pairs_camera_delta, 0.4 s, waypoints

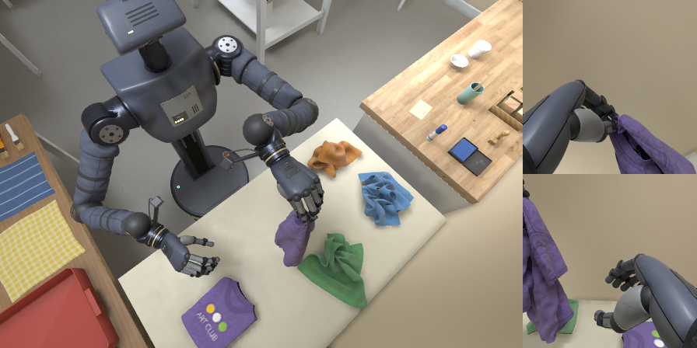R -141 223 708, 84 21 51, 36 50 -79, 47, tips 15 16 124, 21 78 125, 4 79 125, -12 79 122, -28 81 110. L 96 96 560, 37 81 45, -41 -29 86, 0, tips 16 -43 124, 21 -56 127, 4 -54 126, -13 -47 121, -27 -49 109. Base. Camera 1839, 2 -38 -92

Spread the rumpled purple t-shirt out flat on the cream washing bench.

R: position x=+32 y=-15 z=-9 rotation rx=+11.3 ry=+9.1 rz=+1.2 grip=+1 thumb thumb_x=+0 thumb_y=+0 thumb_z=+0 index index_x=+0 index_y=+0 index_z=+0 ring ring_x=+0 ring_y=+0 ring_z=+0 | L: position x=+6 y=+11 z=-7 rotation rx=+0.9 ry=-3.0 rz=-5.5 thumb thumb_x=+4 thumb_y=-35 thumb_z=-20 index index_x=-1 index_y=+23 index_z=-11 middle middle_x=+1 middle_y=+11 middle_z=-6 ring ring_x=+0 ring_y=+0 ring_z=+0 little little_x=+0 little_y=+0 little_z=+0
